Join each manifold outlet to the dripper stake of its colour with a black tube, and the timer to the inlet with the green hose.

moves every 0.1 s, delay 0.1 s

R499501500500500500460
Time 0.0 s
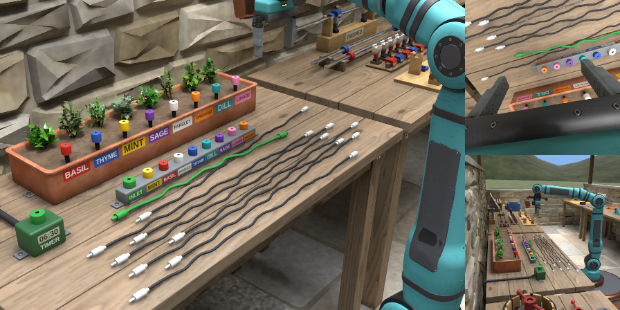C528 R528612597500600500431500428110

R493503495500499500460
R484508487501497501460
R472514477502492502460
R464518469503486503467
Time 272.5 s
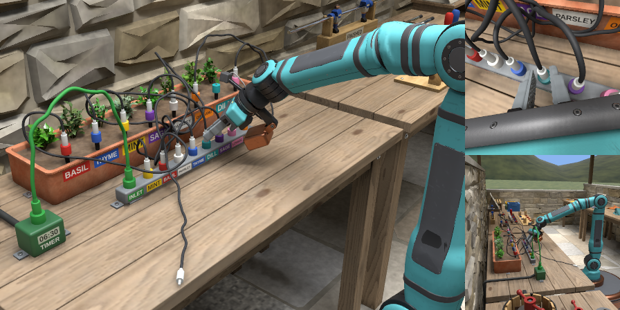C528 R486667591429569514520500598022

R532469494502497499500
R539462492504494498500
R539461492507489496500
R535465493510484495500
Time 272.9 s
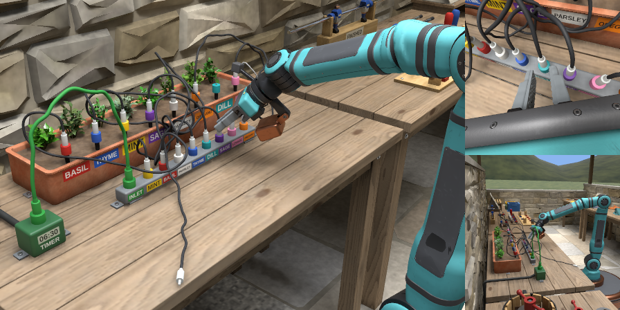C528 R496657589430570513516497599022

R528470494512481494500
R524472495512479494500
R520474493512479495500
R518475494511480495500
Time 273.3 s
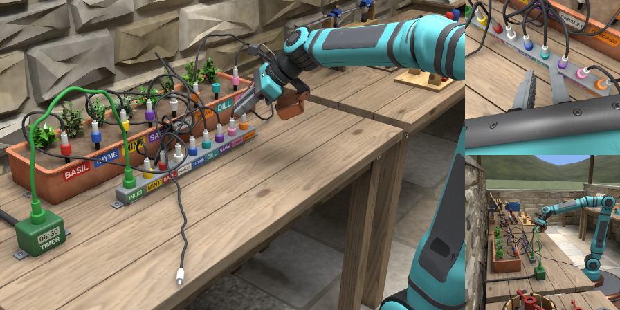C528 R507646587432573507493484598022

R512482495508486497500
hold
hold
hold
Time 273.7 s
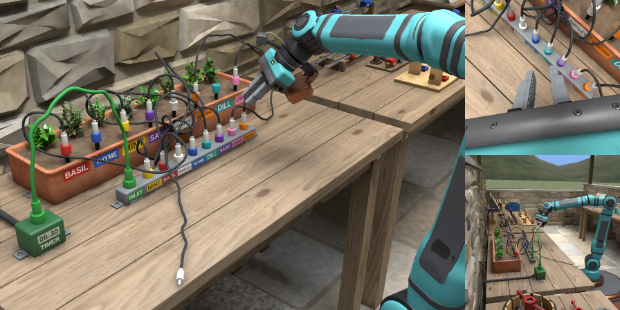C528 R511640585434575504478475594022

hold
hold
R501496499502496499500
R504491497504493499500
R506487496506490498500
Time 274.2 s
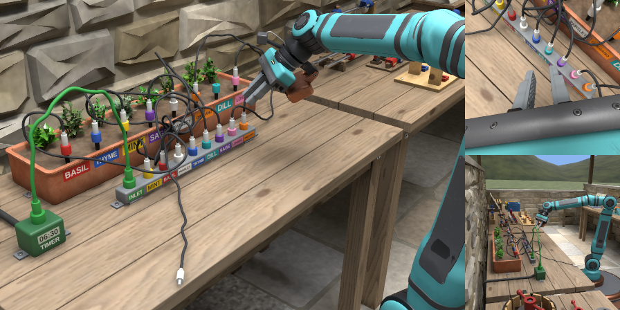C528 R511639585434575503474474593022

R507485495507489498500
R507481494508485498500
R508475492509482497500
R508471491510479497500
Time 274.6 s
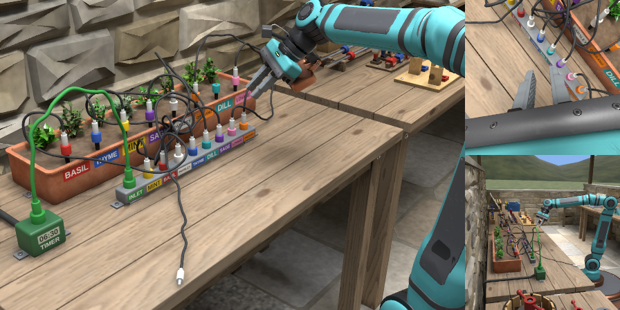C528 R514632582435576499459467585022

R506469490511478497500
R503469489511478498500
R500469488511478498500
R498469487511478499500
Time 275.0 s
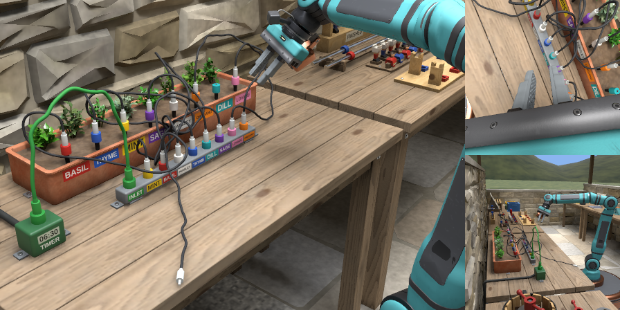C528 R516621578439579493438458566022

R495470486510478499500
R494471484510477499500
R492473482509477499500
R492476479509477500500
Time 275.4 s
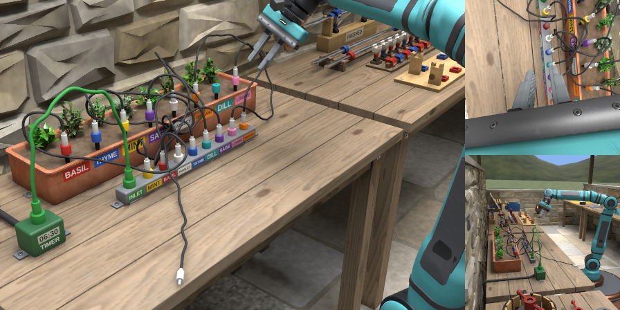C528 R514611573443581487423452542022

R490479476509477501500
R490482473509477501500
R489485472509477501500
R489488471508477501500
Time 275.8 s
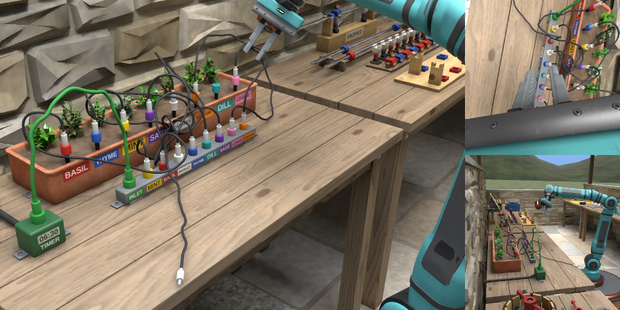C528 R511604564446582481416448514022

R488490470508477502500
R488493469508477503500
R488495468508477503500
R488498468507477503500
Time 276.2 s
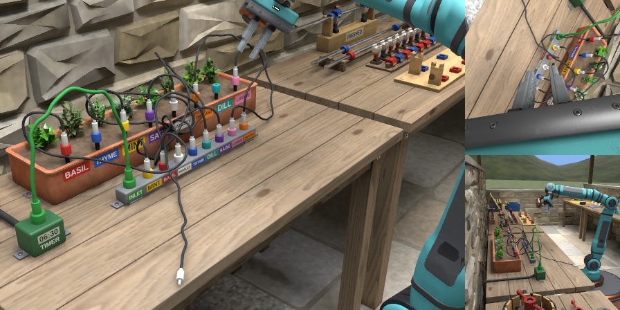C528 R508601553450583476417446486022

R488500469507477503500
R488502469506477503500
R488503468506476504500
R488505469506477504500
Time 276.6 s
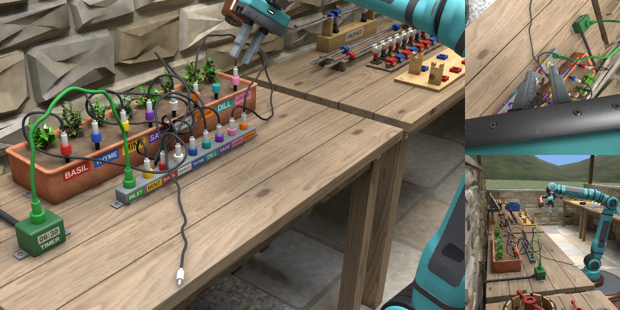C528 R504601542455584470426446459022

R488506469506477505500
R488508469506477505500
R488510470505476505500
R488512470505476506500
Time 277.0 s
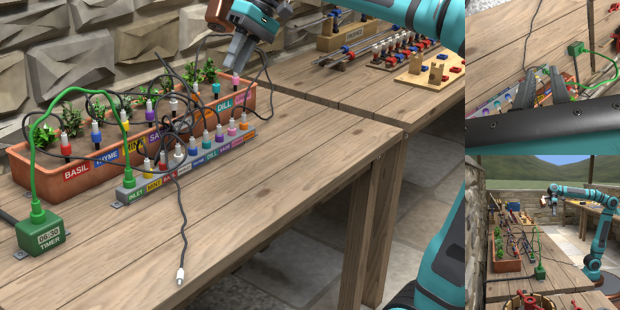C528 R500604531459584464444446437022

R488513471505477506500
R489514471505477507500
R489515472504477506500
R489517473504477507500
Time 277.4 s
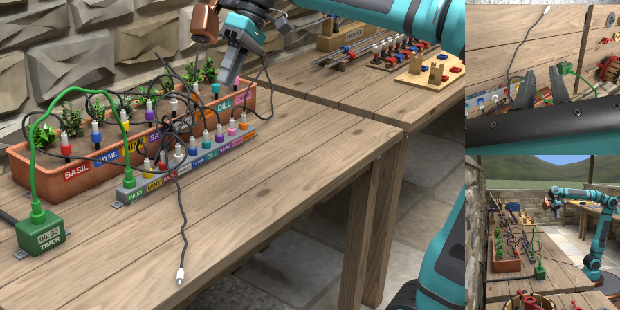C528 R496608521464584459468447421022

R489518474504477507500
R490519474503477508500
R490520474503477508500
R490521475503477508500
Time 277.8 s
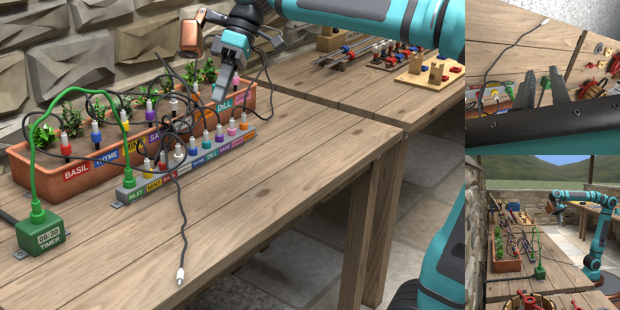C528 R493614512469583453495449414022

R490522475503477508500
R490523477502477508500
R490523477502477509500
R491523477501477509500
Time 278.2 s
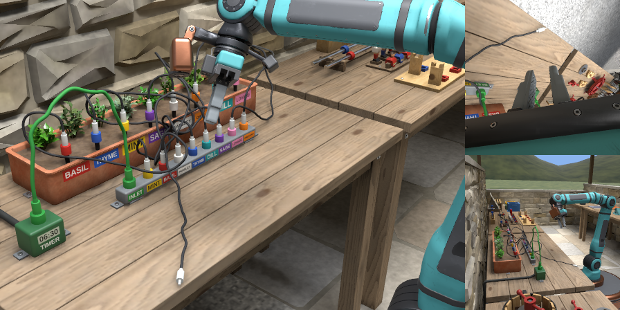C528 R490622503475582448524453415022

R491523476501477510500
R491523476501478510500
R490523477501478510500
R490523477500478510500
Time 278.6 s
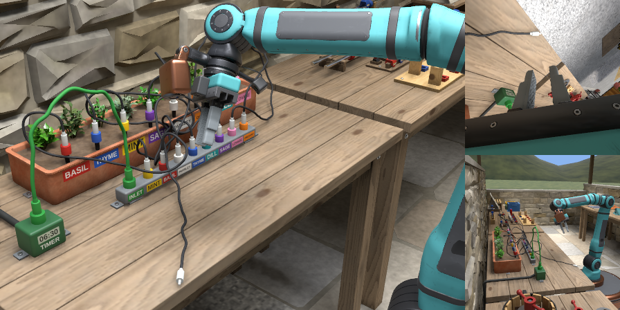C528 R487629495479580444551459424022

R490524477500478510500
R491524476499478510500
R491523476499478511500
R491523477499478511500
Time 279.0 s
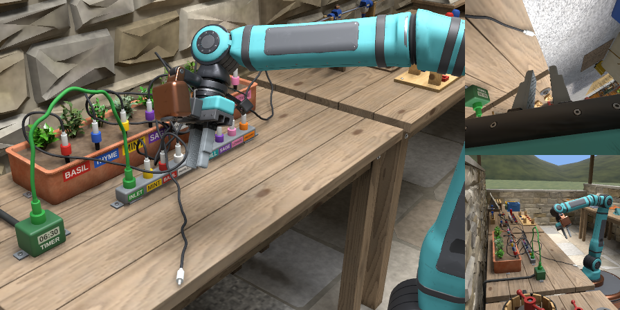C528 R484637486485578439573467441022

R490524478499478512500
R491524478499478512500
R491525478498479512500
R492527479497479512500
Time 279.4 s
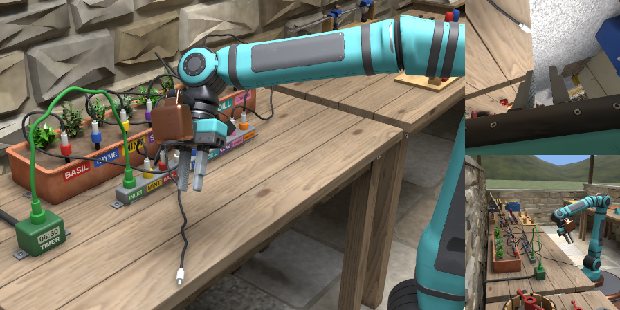C528 R481645479491576435590478462022

R492527481497479512500
R492530481497479513500
R492533482497480513500
R493540484497482511500
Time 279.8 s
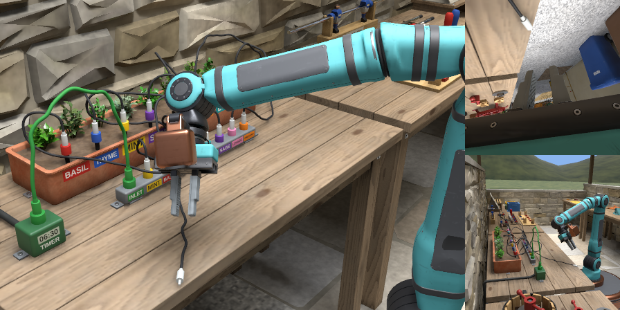C528 R478655472497572431599492486022

R494543486497486509500
R496534492498491505500
R498519497499496503500
R500506500
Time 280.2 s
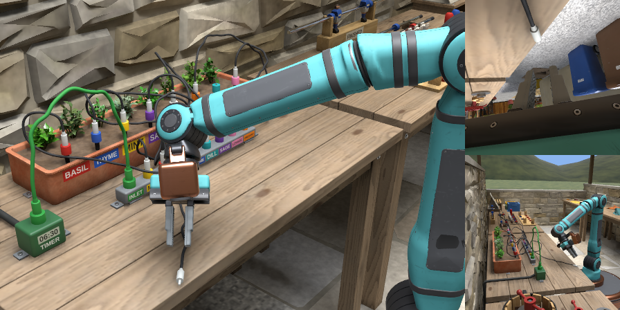C528 R476667468500571429600500500022

hold
hold
R499509501
R499518501
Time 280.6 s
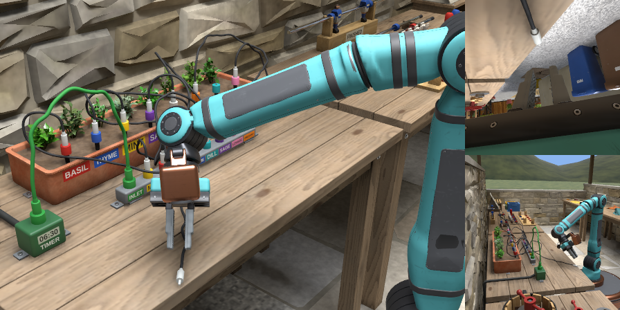C528 R476668468500571429600500500022

R500518501
hold
hold
hold
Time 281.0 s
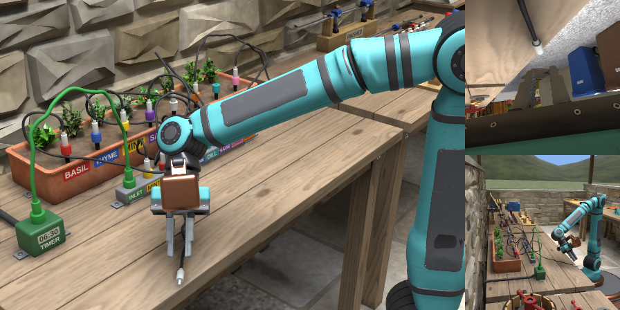C528 R477672468500571429600500500022

R499501501
R499502501
R499508501
R500515501
R500521501
R500522501
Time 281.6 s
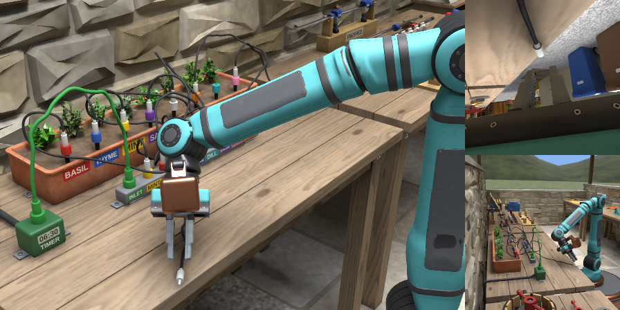C528 R476675468500571429600500500022

R500521501
R500518501
R500513501
R500508501
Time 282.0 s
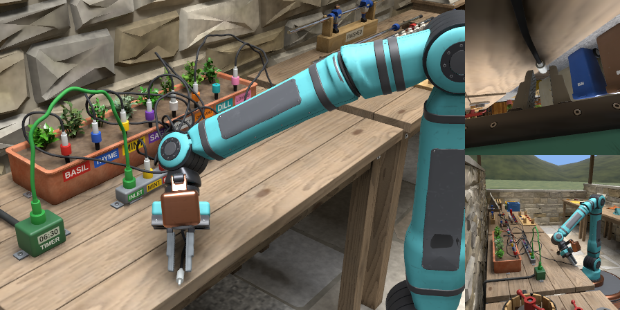C528 R476682468500571429600500500022

hold
hold
R500501501
R500501501500500500493
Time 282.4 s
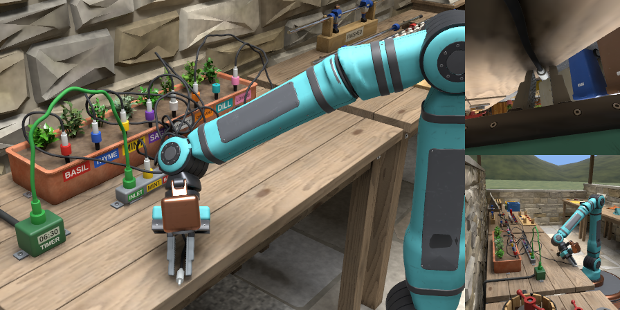C528 R476683468500571429600500500022

hold
hold
hold
R500501501500500500485
hold
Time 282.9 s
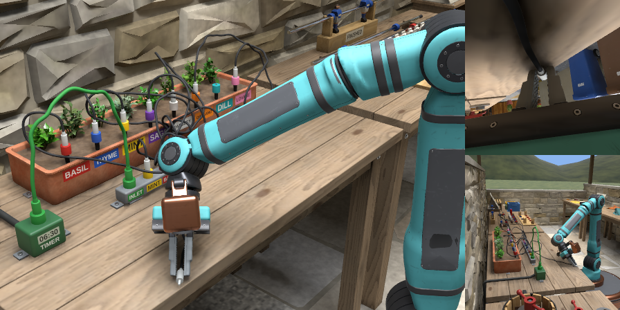C528 R477683468500571429600500500013

hold
hold
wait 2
R499489502
R499476504
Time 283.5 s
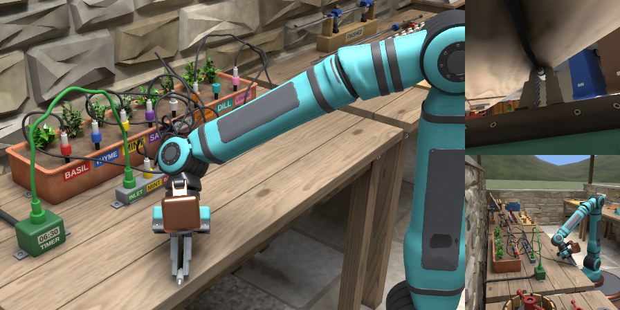C528 R477683468500571429600500500010

R500460511502499500500
R502450519504499500500
R502445528507499500500
R503443534510499500500
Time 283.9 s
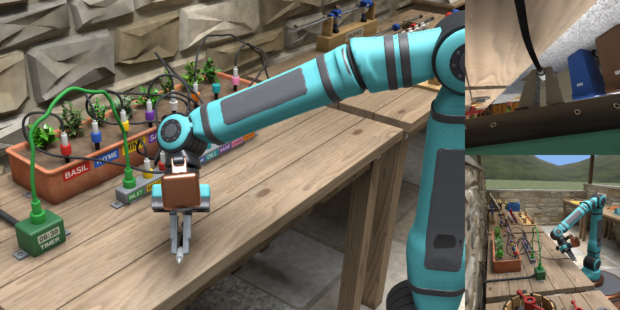C528 R477668473500573432600500501010

R503443538512499500500
R503444540513499500500
R503444542513499500500
R503445543514498500500
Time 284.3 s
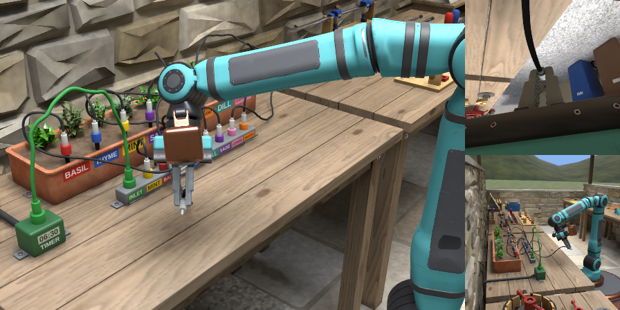C528 R478648486501582443600500502010

R503445543514498500500
R503445543514498500500
R503445543514498500500
R503445544514499500500
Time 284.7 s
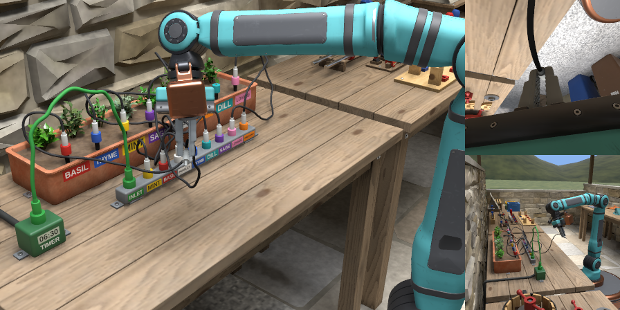C528 R479629500501590457600500504010

R503447546514499500500
R503449548514499500500
R504454553514498501500
R504459558514498501500
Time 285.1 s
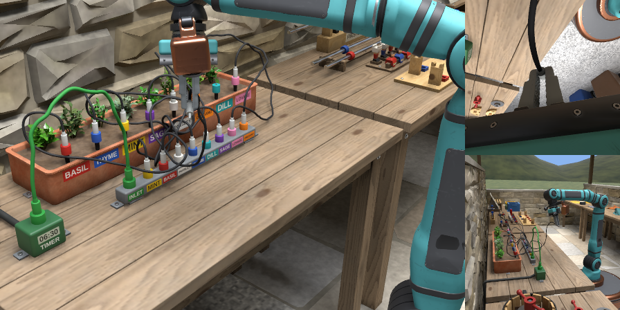C528 R481611516501596472600500505010

R505466563514498501500
R505473567515498500500
R505482570515498500500
R505489573515498501500
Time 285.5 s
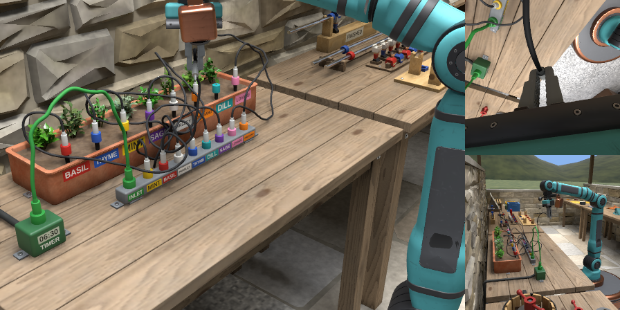C528 R483600538501599488600500508010

R505495574515498501500
R505499575515498501500
R505501575515499501500
R506502575515499501500
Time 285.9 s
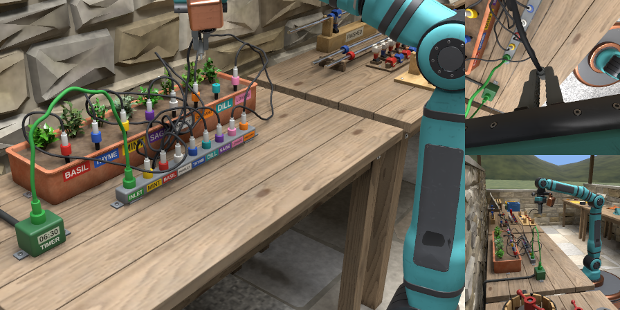C528 R485598562499600505600500509010

R506502575515499501500
R505502575515498501500
R505502575515498501500
R505502575515498502500
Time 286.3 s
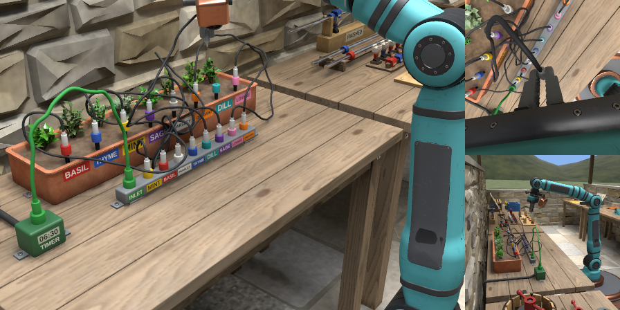C528 R487598587498598521599500511010

R505502575515498502500
R505502575515498502500
R505503575515498502500
R504504575515498502500
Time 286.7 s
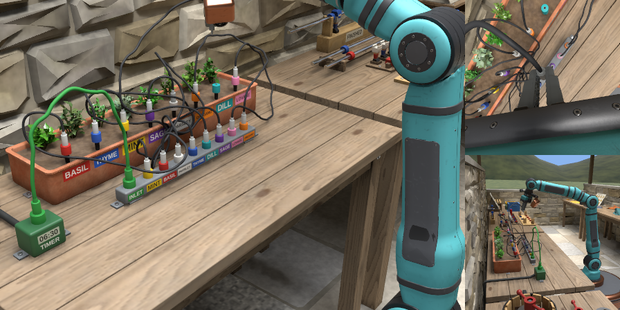C528 R489598612495593537599500513011

R505506574515499502500
R504511572515499502500
R504522568515498502500
R504533562515498502500
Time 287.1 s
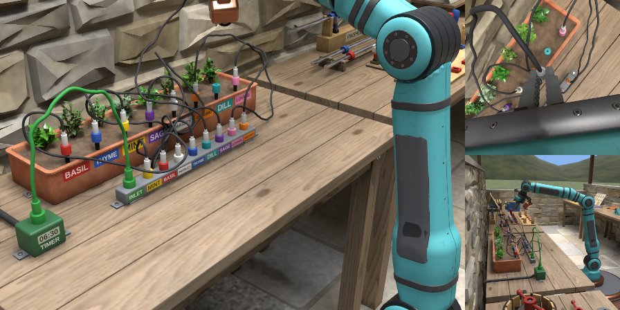C528 R491601636492585552599500514011

R503547550515498502500
R501557537514498502500
R500565523512498502500
R499569512510499501500
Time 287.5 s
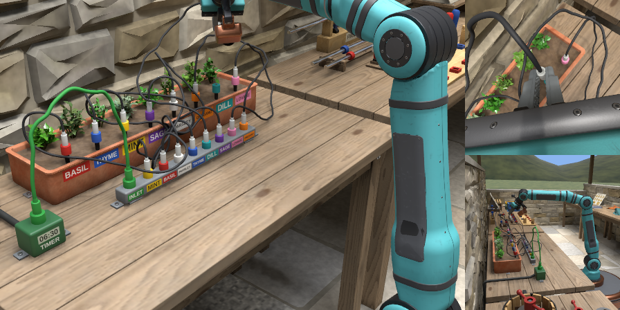C528 R493617651489575565599500516011

R499567505507499501500
R498562501
R499550500
R499538500
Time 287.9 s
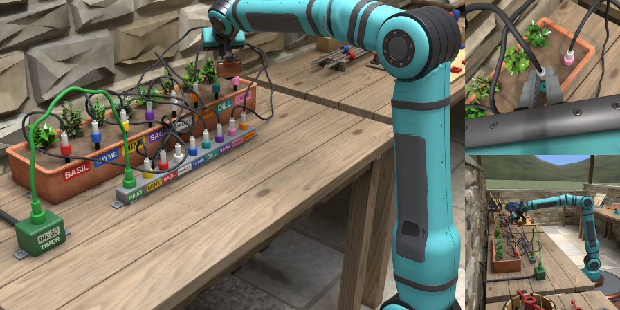C528 R492638652488571570599500517011

R499523500
hold
hold
hold
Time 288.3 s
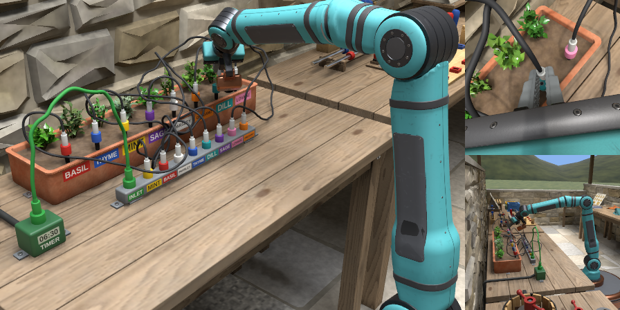C528 R492643652488571570599500517011

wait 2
R496505497501500500500
R493508495
R492512494
R495512497501500500500
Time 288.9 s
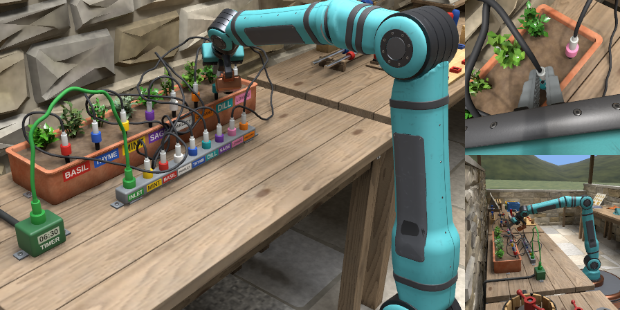C528 R491645651488570570598500517011

R497510499
R499508500
R499508500
R499509501499500500500
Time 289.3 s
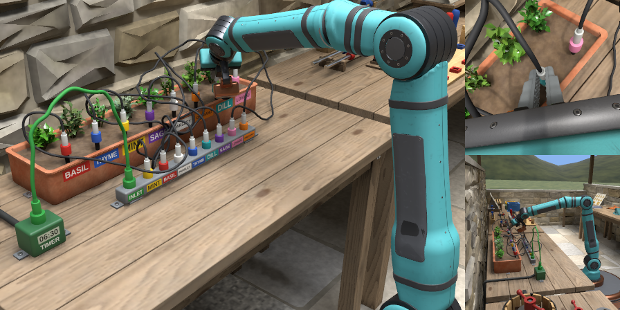C528 R490648650488570571599500517011

R499512502498500500500
R499516503497500499500
R499520504496500499500
R498523504496500499500
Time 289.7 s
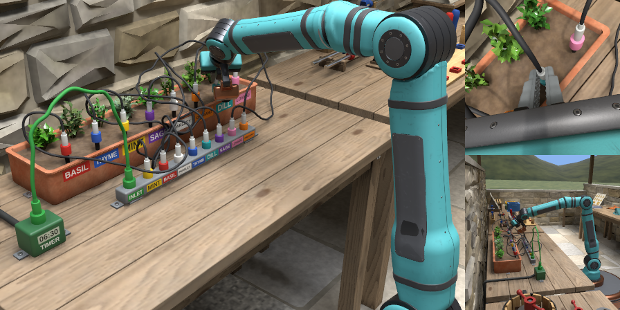C528 R490650650488570570598500517010

R498523505495500499500
R498523505
hold
R498521505
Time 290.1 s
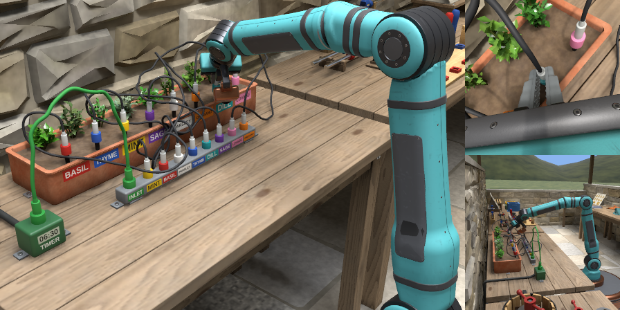C528 R490651650487571570598500518010

R499512503498500499500
R499503501501500500500
R499500500502500500500
R499499500
R499498500
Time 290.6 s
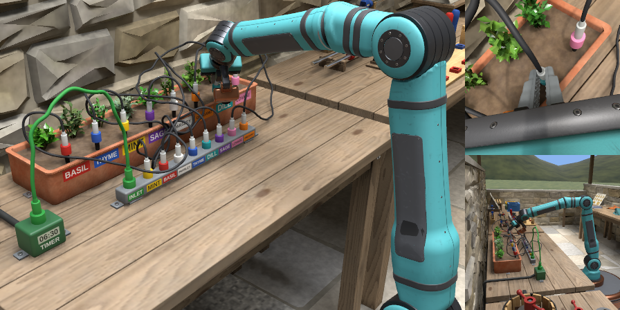C528 R490651650488570571598500517010

hold
hold
R499498500501500500512
hold
hold
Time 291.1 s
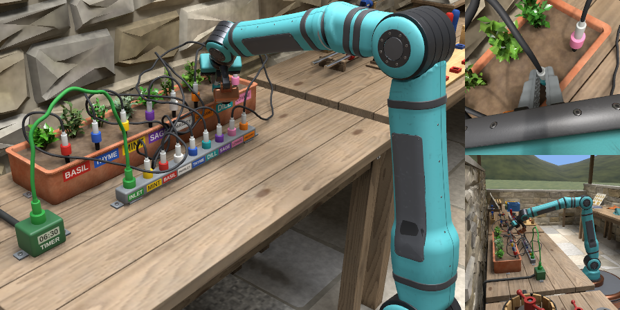C528 R490650650488570571598500517022

hold
R500498496
R502489488
R504478477
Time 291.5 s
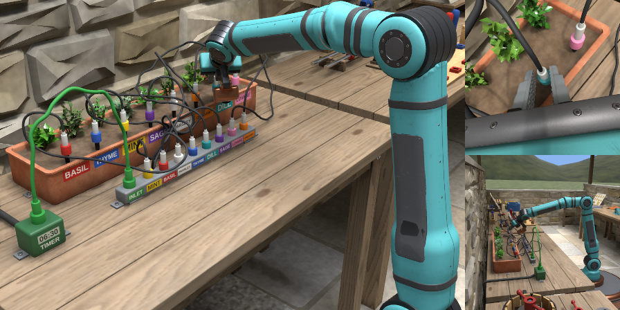C528 R491649649488569571598500517022

R505469468
R507464462
R509459459
R512457458
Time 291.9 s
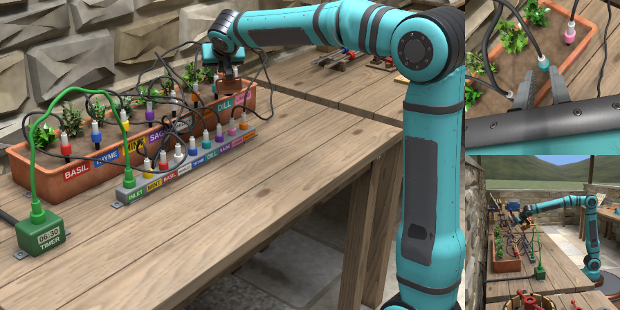C528 R493637637488569571598500517022

R514456458
R518457460
R520457461
R524457463500500500538
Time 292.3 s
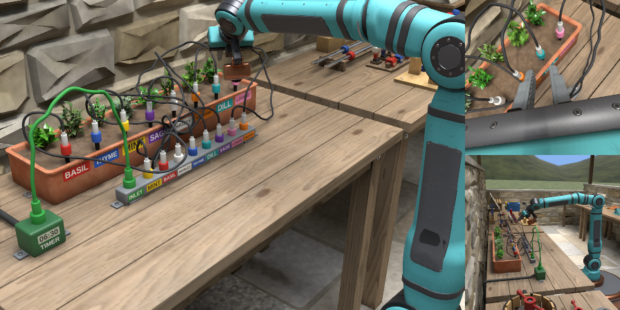C528 R499622623488569571598500517022

R526456464
R529457466
R531457468
R532460471
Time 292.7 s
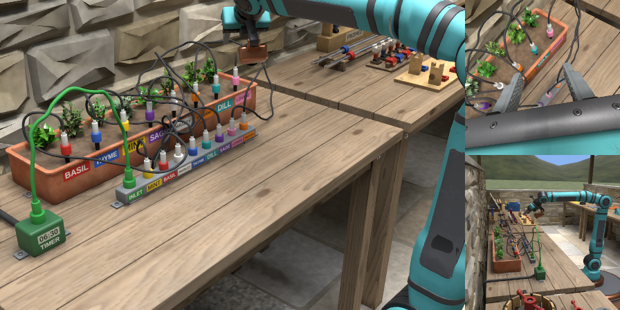C528 R509607610487569571598500518060

R530463474
R525469478
R519476483
R513484489
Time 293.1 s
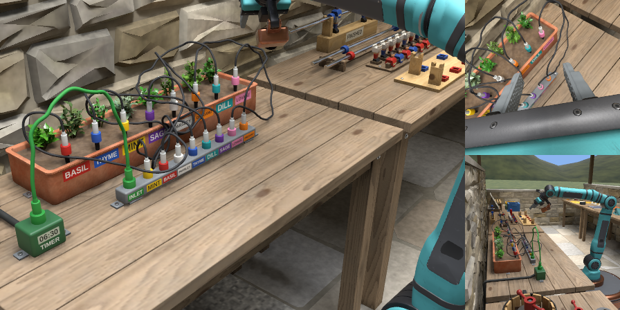C528 R518595602487569571598500518060

hold
R502498499
hold
hold
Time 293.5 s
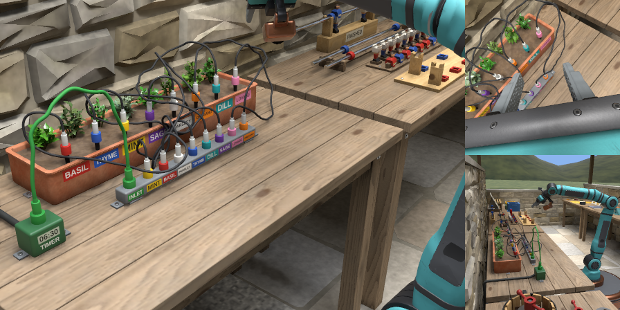C528 R520593601487569571598500518060

hold
hold
hold
hold
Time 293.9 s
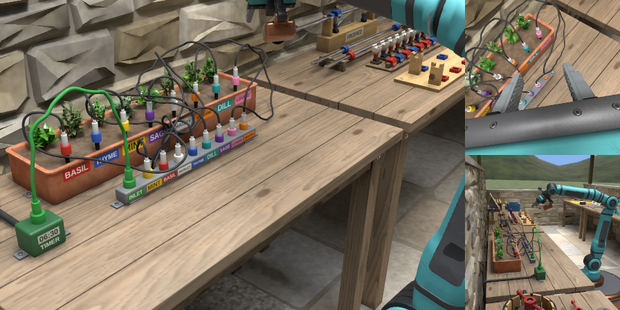C528 R520593601488569571598500517060

hold
hold
hold
hold
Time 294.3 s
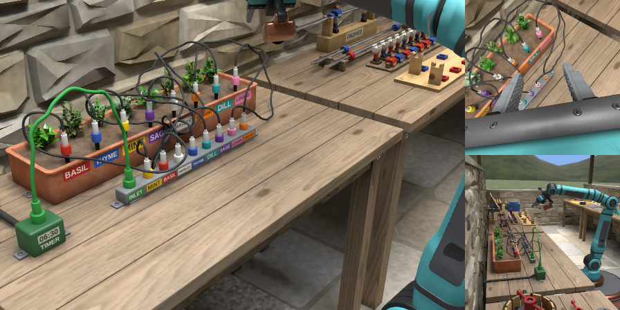C528 R520593601488569571598500517060

done
